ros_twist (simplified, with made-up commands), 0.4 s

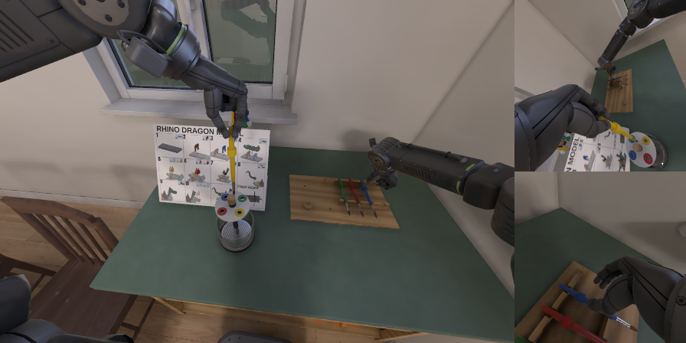R 659 -361 892, 27 18 -95, 4 -98 -17, 26, tips 12 20 105, 20 59 106, 5 59 106, -8 34 55, -18 33 50. L 404 95 1228, 0 -1 -100, -61 79 -1, 1, tips 14 -31 104, 21 -43 106, 5 -45 105, -8 -34 52, -18 -34 47. Base. Camera 136 12 1396, 71 10 -69, 14 -99 0

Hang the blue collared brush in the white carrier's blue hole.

right_twist: {linear: {x: 0.000, y: 0.000, z: -0.001}, angular: {x: 0.00, y: 0.00, z: 0.00}}
right_gripper: {position: 0.026}
right_thumb: {thumb_x: 0.000, thumb_y: 0.000, thumb_z: 0.000}
right_index: {index_x: 0.000, index_y: 0.000, index_z: 0.000}
right_middle: {middle_x: 0.000, middle_y: 0.000, middle_z: 0.000}
right_ring: {ring_x: 0.000, ring_y: 0.000, ring_z: 0.000}
right_little: {little_x: 0.000, little_y: 0.000, little_z: 0.000}
left_twist: {linear: {x: -0.002, y: 0.000, z: 0.000}, angular: {x: 0.00, y: 0.00, z: 0.00}}
left_gripper: {position: 0.000}
left_thumb: {thumb_x: 0.000, thumb_y: 0.000, thumb_z: 0.000}
left_index: {index_x: 0.000, index_y: 0.000, index_z: 0.000}
left_middle: {middle_x: 0.000, middle_y: 0.000, middle_z: 0.000}
left_ring: {ring_x: 0.000, ring_y: 0.000, ring_z: 0.000}
left_little: {little_x: 0.000, little_y: 0.000, little_z: 0.000}
cmd_vel: {linear: {x: 0.000, y: 0.000}, angular: {z: 0.000}}
